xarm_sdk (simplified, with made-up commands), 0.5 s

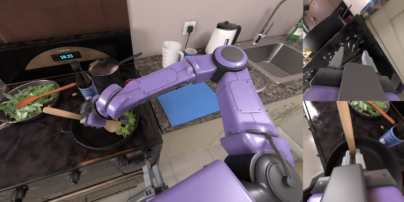R 460 72 1036, 47 56 -68, 87 -43 25, 16. L 238 -90 848, 99 -17 0, -11 -63 -77, 56. Base. Head -26 50. Camera 119 -34 1445, 58 -28 -77, -44 -90 0
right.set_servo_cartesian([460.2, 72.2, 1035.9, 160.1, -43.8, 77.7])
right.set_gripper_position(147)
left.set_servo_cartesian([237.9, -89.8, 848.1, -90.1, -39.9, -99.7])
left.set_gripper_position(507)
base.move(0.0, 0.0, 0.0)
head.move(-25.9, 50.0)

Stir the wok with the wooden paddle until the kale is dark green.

right.set_servo_cartesian([493.5, 111.8, 1077.8, 156.8, -48.4, 80.2])
right.set_gripper_position(1)
left.set_servo_cartesian([238.0, -89.7, 848.1, -90.1, -39.9, -99.7])
base.move(0.1, 0.0, 0.0)
head.move(-25.8, 49.9)
